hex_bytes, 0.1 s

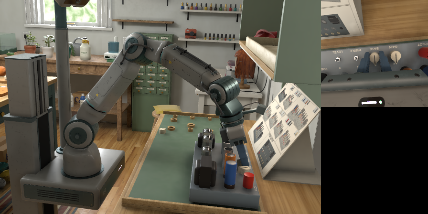R 267 421 921, 35 94 -5, -15 0 -99, 23. Base. Camera 496, 1 28 96, 100 -4 0

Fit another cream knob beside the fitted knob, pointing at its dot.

8057FD7F57FE80F80DA7D800800800
